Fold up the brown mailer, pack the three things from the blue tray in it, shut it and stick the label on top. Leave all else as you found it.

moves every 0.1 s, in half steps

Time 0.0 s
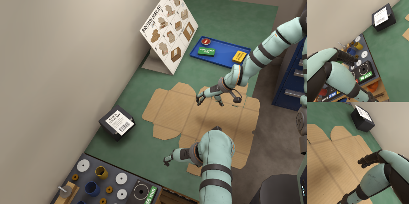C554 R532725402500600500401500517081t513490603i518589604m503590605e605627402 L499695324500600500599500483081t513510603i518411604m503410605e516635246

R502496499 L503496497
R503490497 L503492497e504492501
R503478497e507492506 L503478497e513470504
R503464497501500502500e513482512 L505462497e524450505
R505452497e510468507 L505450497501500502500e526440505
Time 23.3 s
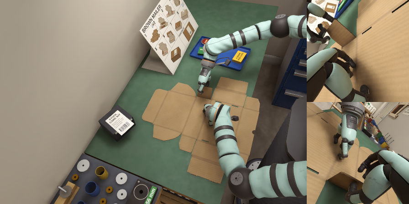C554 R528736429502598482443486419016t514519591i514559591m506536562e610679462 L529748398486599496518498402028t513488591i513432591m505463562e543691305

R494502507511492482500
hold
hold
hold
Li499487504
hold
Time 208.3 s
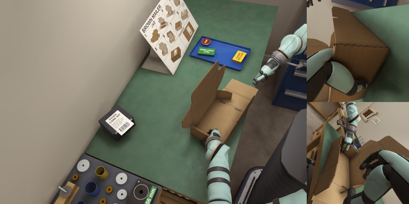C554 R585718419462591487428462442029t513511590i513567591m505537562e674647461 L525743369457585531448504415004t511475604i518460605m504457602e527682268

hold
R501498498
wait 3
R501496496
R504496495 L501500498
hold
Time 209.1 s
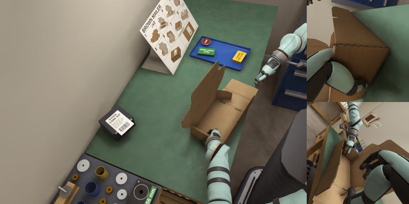C554 R585717419462591486430461440029t513511590i513567591m505537562e675647461 L525743369457585531448504415004t510475604i518460605m504457602e527683268

hold
hold
R516530480500506500500 L503498497t503482494i497514493m500502499
R531562463500512500500 L505496497t500497499i500502499m500501500
R529572463500512500500 L507494498t500501500i500499500m500499500
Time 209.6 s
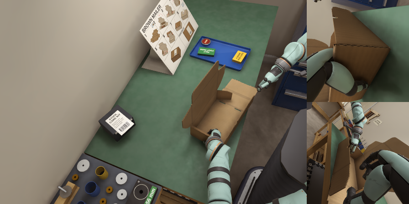C554 R589727414461591488426461444029t513511590i513567591m505537562e678654459 L526743369457585531447504415006t510476604i519459605m504457602e527683268

R521574469 L509492496t500501500m500498500
R515572475 L510482493t500501500i499498501m500497500
R510564480 L514470487t500501499m500497500
R506538487 L522454481t501505499i500490500m500491501
L529442479t502510500i500482499m500485502
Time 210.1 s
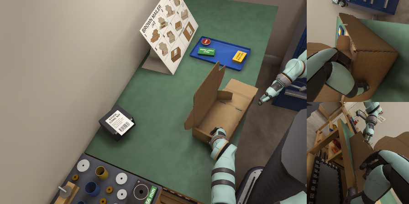C554 R592743409461591488426461445029t513511590i513567591m505537562e681671454 L530735366457585531447504415017t511481603i518453606m504450602e527681264

L528446483499498496500t502509501i500482500m500485503
L523454494494494492500t501504501i500487500m499491502
L518464511487488486500t501499501m499496501
L514472525481484478500
L512476530480482476500
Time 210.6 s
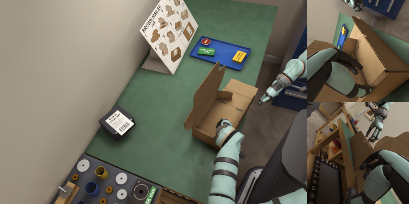C554 R592742409461591488426461445029t513511590i513567591m505537562e680671454 L535725368466592517457501410036t513485605i518437606m503438605e523676268

L510480532480480476500t500499500
L509482534478480475500
L509484534478480475500
L511490536479478473500
L509498536480480476500
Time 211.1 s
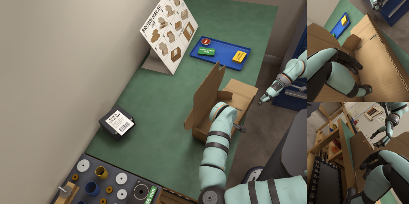C554 R592742409461591488426461445029t513511590i513567591m505537562e680671454 L538723377489599493475490404035t513485605i518437606m503438605e519672286

L507514527486486484500
L507534521491490489500
L505562518
L506584514
R501498496 L504578507
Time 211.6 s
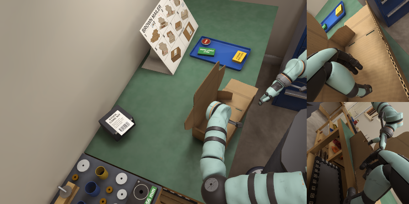C554 R592742409461591488426461445029t513511590i513567591m505537562e681671454 L540738383498599486480486403035t513485605i518437606m503438605e522679296

L501556502
L501538498
L501524496
L502516494i499499500m500499500
L500516494i500497501
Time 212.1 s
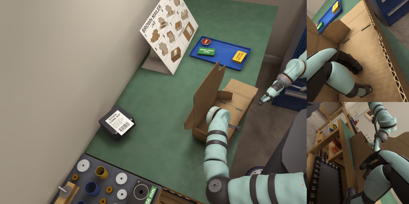C554 R593742409461591488426461445029t513511590i513567591m505537562e681671454 L540744384497599488480488403033t513485605i517440604m503438604e525684296

Lm500498501
hold
Li500495501
Li500494502
R498496499 Li500493502m500497502
R496496499 Lm500496502
Li500492502
Li501492501
Li501491501
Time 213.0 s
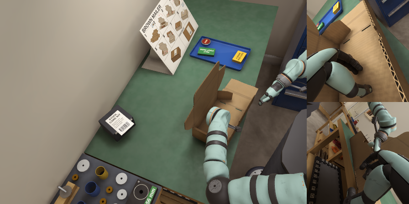C554 R592742409461591488426461445029t513511590i513567591m505537562e680671455 L540744384497599488480488403034t513485605i518439605m503438605e525684296

Lm501496501
R490496514500498500500 Li501490501
R477496537501492498500
R464496548501488496500 Li500490501m500496501
R453496543500488494500 Li500490501
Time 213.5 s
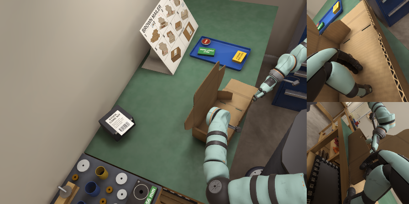C554 R586742416463592486429463441029t513511590i513567591m505537562e674668457 L540744384497599488480488403034t513485605i518439605m504437605e525684296

R446494530499490487500
R439494516499494483500e410472522 Li500489501
R436492498495496480500i499501500e399468517
R438492483496498476500e387456511 Li500488501
R445490468496498472500
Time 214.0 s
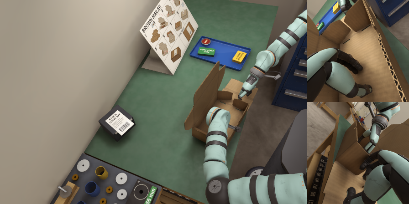C554 R572741417479596482427472438029t513511590i513567591m505537562e649659462 L540744384497599488480488403034t513485605i518439605m504437605e525684296

R454488456494496471500i499501501
R469490450492492471500 Li500487501
R482492447491486474500
R496492447489480480500
R506492450486476484500 Li500486501
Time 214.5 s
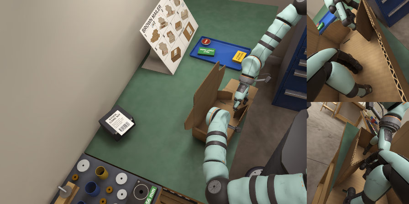C554 R566740403505596474428485432029t513511590i513568592m505537562e624650458 L540744384498599489480488403035t513485605i518438605m504436605e525684296

R503496474492486491500i500500499 Lm499496502
R496498515505508504500
R496500545511520512500 Li500486500
R503502555512522518500 Lm500497501
R513504556510516524500
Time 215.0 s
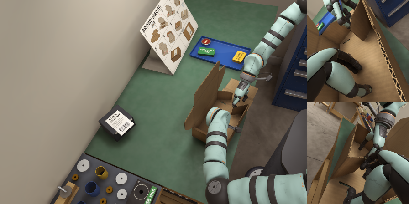C554 R566740407500597476425484435029t513511590i513568591m505537562e628650459 L540744384497599489479488403036t513485605i518437605m503436605e525684296

R524504555511510528500
R527488558508506523500 Li500486501
R522460560504502514500
R514456546 Lm499498502
R505476518 Li500485501
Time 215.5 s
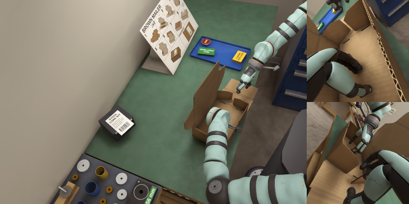C554 R571734423482597482426475438029t513511590i513568591m505537562e647651463 L540744384497599488480488403035t513485605i518438605m503436605e525684296

hold
Lm500498502
hold
Li501484500
R499498502
R499500502 L499516496
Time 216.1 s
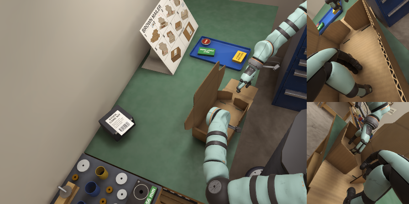C554 R571733423483597482426475438029t513511590i513568591m505537562e647650463 L540744384497599489479488403035t513485605i518437605m503437605e525684296

R499500502
hold
hold
R487486525504502514500
R473476553508504529500
R471478558510506532500 Lm500498501
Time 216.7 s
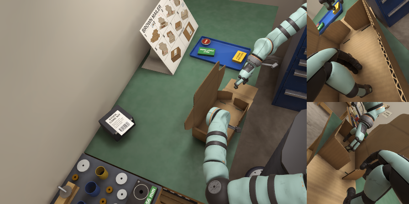C554 R569732427475596485427471438029t513511590i513568591m505537562e652653463 L540744384497599489479488403036t513485605i518436605m504436605e525684296

R475488551508506529500
R476516526505504520500
R480544498503502511500 Li501487501
R484552477503500503500
R488548463505500497500
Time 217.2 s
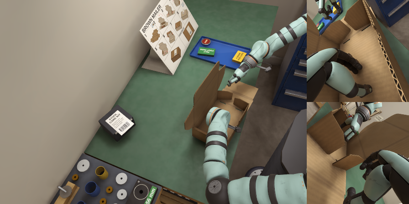C554 R561737434457590490432461438029t513511590i513568591m505537562e654667461 L540744384497599489480488403036t513485605i518436605m504436606e525684296

R492526448508500494500
R493504438510498493500
R480494438510498493500 Li500487500m499499501
R466494445512500493500
R456494458511504497500 Li500488500
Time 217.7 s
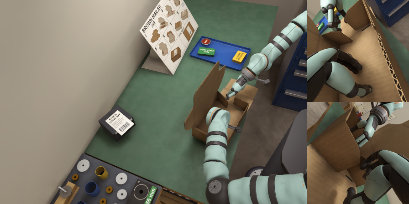C554 R557741418463593499430471434029t513511590i513568591m505537562e641663461 L540744384498599489480488403036t513485605i518436606m503437606e525684296

R447496473508506500500
R444496484508506502500i500500501 Lm500499500
R454496493506506502500
R498496499500500500500
R544498506495494496500
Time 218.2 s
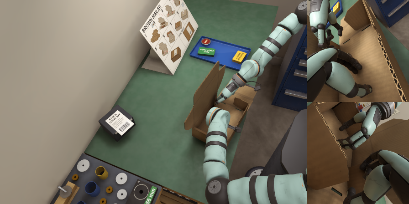C554 R547740414462592505428474436029t513511590i513568592m505537562e630662458 L540744384498599489479488403036t513485605i518436605m503436605e525684296

R563500520492492498500
R562500532490494499500 Li500489501
R551490546491498502500i500500499
R543478554493500502500 Li501490501
R540464557494500500500
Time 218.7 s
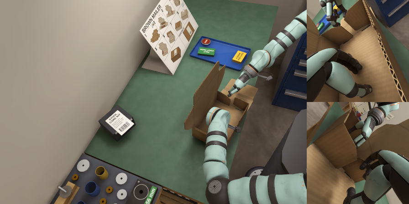C554 R562738424462593497430469435029t513511590i513567591m505537562e648661462 L540744384498599489480488403036t513485605i518436605m503436605e525684296

R539458555495500496500
R542486556493504490500e539476503
R546524557487506482500e527498499
R550548558484508477500e509510498 Li500490501
R547554555486508475500e501512498
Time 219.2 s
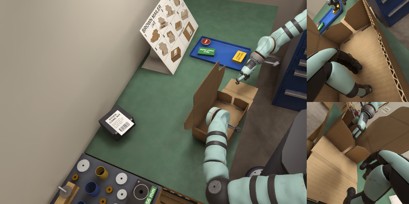C554 R573737438471595490425471440029t513511590i513568591m505537562e658657463 L540744384498599489480488403036t513485605i518436605m503436605e525684296

R528532533492506485500
hold
R499498498501500498500
R499498498
hold
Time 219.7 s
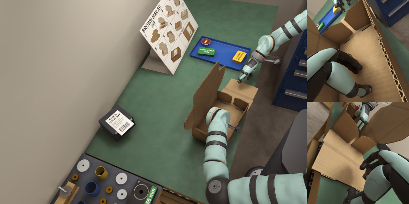C554 R579744444480597486421476444029t513511590i513568591m505537562e658658463 L540744384498599489480488403036t513485605i518437605m503436605e525684296

Rt500503500i500497500
R498500499t501505500i501495500
R498502499
R499504498t501504500i501495500 Lm500500501
R499504498t500502500i500495500
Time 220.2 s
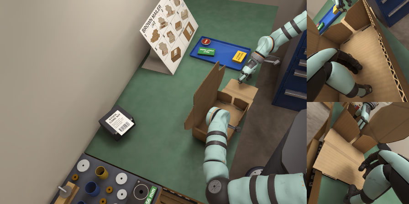C554 R578745444480597486421476444021t514516591i514562591m505537562e657659462 L540744384498599489480488403036t513485605i518437605m503437605e525684296

R498506499
R498508499t500501500
R499514498t500502500
R495518495t500501500 Lm501500500
R489512487t500502499i500497499
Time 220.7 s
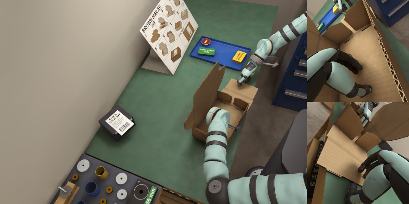C554 R578748443480597486421476444017t514518590i514559591m505537562e656662462 L540744384497599489480488403035t513485605i518437606m504437605e525684296

R488502482t500505499i501494499m500500497
R490502485t501506499i501494498
R493500490497500503500t501501501i499503501m500500501
R494496492490500514500m500500502 Li500489500m499500500
R494490492480500526500t502502501 Lm499499500
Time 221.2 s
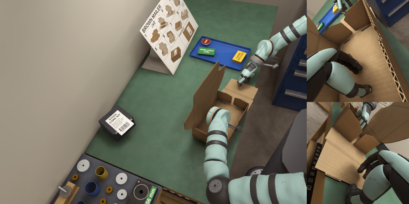C554 R577748442476596484422471445016t513518591i514557591m505537561e657664461 L540744384497599488480488403035t513485605i517438605m504437605e525684296

R496482493477500531500m500500501 Li501488500
R496474491479500531500t503503498 Li501488501
R488466482488500521500t503504497
R481462472 Li502487502
R475462464t504506498 Li502485502m500497501
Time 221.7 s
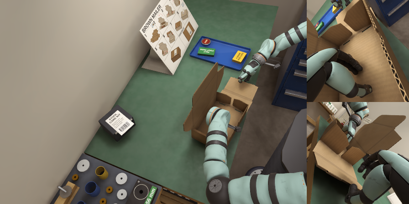C554 R575739439458586471430449450017t513518590i514559592m505537562e664670459 L540744384497599488480488403033t513485605i517440605m503438605e525684296

R474468461501500496500
R475480464505500489500t504505499 Li502483501m500496501
R480494467511500482500t504505499 Li502482501
R489504472515500475500 Li502481501
R496512478518500474500t503502502
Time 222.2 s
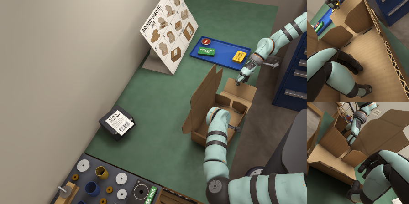C554 R571736433472594480423466445012t513524585i514559592m505537562e658660462 L540744384497599488480488403033t513485605i518440605m503437605e525684296

R498512485511500482500t504500504 Li501480500
R499510489504500493500t505498506 Li501479500
Rt505497507
Rt506495508 Li501478500m500496502
Rt506494508
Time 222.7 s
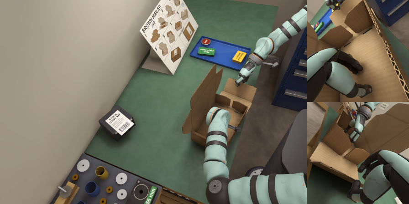C554 R572736433477596484422472444011t513524586i514559592m505537562e653654463 L540744384497599488480488403034t513485605i518439605m503437605e525684296

Rt507493508 Li501477500
Rt507493508 Li501477500m500496502
Rt508493508
Rt508494507 Li501477500m500495502
Rt509495506
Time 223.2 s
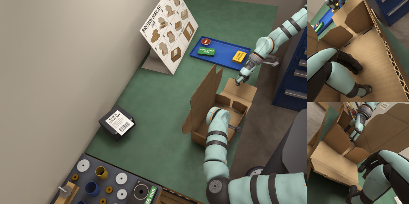C554 R572736434477596485422473444018t511517592i514559592m505537562e653654463 L540744384497599488480488403035t513485605i518438605m503437605e525684296

Rt511498503 Li501477499
Rt512502501
Rt513507498
Rt511510497 Li501477499m500495501
Rt510512496
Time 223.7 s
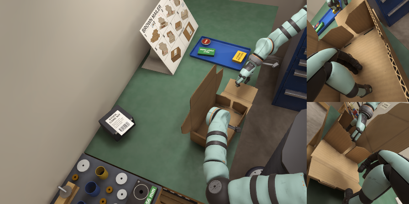C554 R572737433478596485422473443026t515509594i514559592m505537562e653654463 L540744383497599488480488403035t513485605i518437605m503437606e525684296

Rt508515495
Rt506516495
Rt505517495
Rt504515496
hold
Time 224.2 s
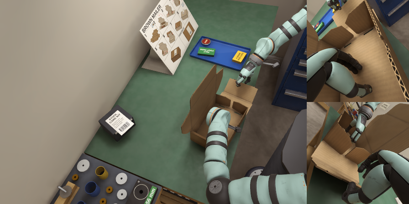C554 R572736433478596484422473444016t518519588i514559592m505537562e653654463 L540744383497599488480488403036t513485605i517436605m503436606e525684296

Rt503510499
Rt502507501
Rt500505502 Li502479499
Rt500502503
Rt499500504
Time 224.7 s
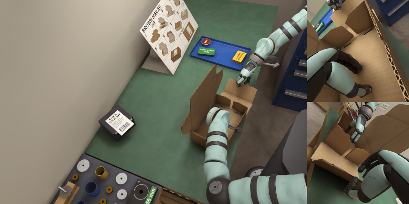C554 R572736432477596484422472444009t519526585i514559592m505537562e654654463 L540744383497599488480488403036t513485605i517436606m503436606e525684296

Rt498498505
R493510494t497497506 Lm501497500
R489508487t496497506 Li502480499m501498500
R484510477500502500500t496496507
R481512472t496494508
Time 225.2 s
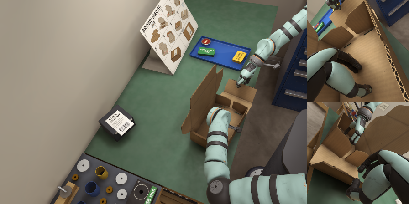C554 R572735430477596484421472445010t515525584i514559592m505537562e653654463 L540744383497599488480488403038t513485605i517435605m504434605e525684296

R481516472t497493509 Li503481499
R483520479t498492510 Lm499502500
Rt499490511 Li503485499
Rt499488511
Rt499486512 Li502492500m500501500
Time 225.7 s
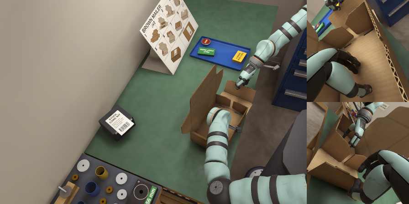C554 R571734427477596484421472445009t513526584i514559592m505537562e651653463 L540744383497599489480489403041t513485605i518426605m503436605e525684296

Rt500490511i500498500 Li502496501
Rt501497507i500495500 Li502498501
Ri501495500 Li502499501
Rt501498507i500495500 Li502501501
R491522493t501496508i501495500 Li502502501
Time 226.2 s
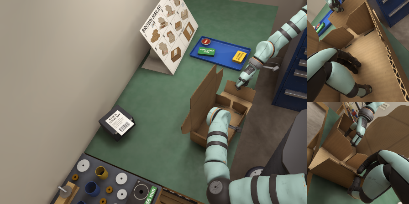C554 R570736427478596484421472445005t514527588i515554592m505536559e651654463 L540744384498599489480489403040t513485605i519429606m503436605e525684296

Rt500495506i501495500 Li501503501
Rt500496501i501495500 Li500505501
Ri500495500 Li499506500
Ri500495500 Li499507500
Ri501495500 Li500508500
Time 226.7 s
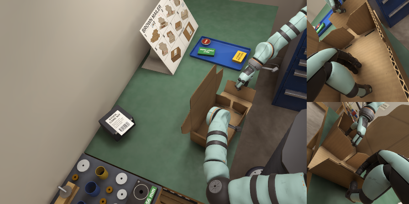C554 R570736427477596484421472445006t514522590i516546592m505536558e651655463 L541744384498599489480489403039t513485605i518431606m503436605e525684296

Rt500501500i500499499 Li500509500
Rt500508498i501494496m500501503 Li500510499
Rt501514494i502489492m500501501 Li499511499
Rt502518491i503486489m500501499 Li499512499
Ri502489492m500501498 Li499513499
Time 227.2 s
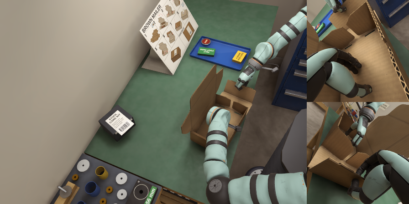C554 R570737427477596484421472445000t514527589i517541589m505537557e651655463 L541744385498599489480489403038t513485605i518431605m503436605e525684296

R497502495t503517492i503487492m500500498 Li499514499
R497498495m500500498
R494474492503500497500t503517491m500500498 Li500510499
R488450484506500493500t503517490i503487491
R480440476507502490500
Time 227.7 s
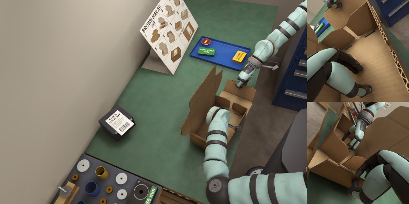C554 R568731425480597486421476444000t514528591i517540590m505537554e647649464 L540745385498599489480488403033t513485605i518442605m504437604e525684296

R474442466508502488500
R468448458511500482500 Li500501500
R464456452512500479500 Li500498500
R460468449515500477500 Li500496501m500500502
R460478445517500476500 Li500494501
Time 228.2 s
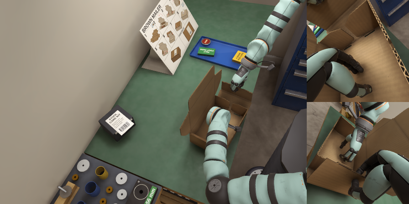C554 R560720413497600497419496442000t513528591i516541591m505537553e622623455 L540745384497599488480488403031t513485605i518445604m504437604e525684296

R458486444518502474500 Li500493501m500500503
R459490447517502476500t504517489i503487488m500501499 Li500492501
R472494465513502485500 Li500490501m500498503
Li500490501
R496498499 Li500491501
